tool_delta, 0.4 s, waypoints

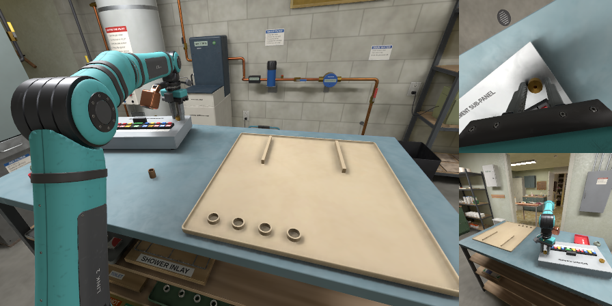R -249 302 901, 0 100 0, 88 0 -48, 36. Base. Camera 1268, -3 49 87, 100 6 0

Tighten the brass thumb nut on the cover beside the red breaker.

R500500500500500488464 B500500500
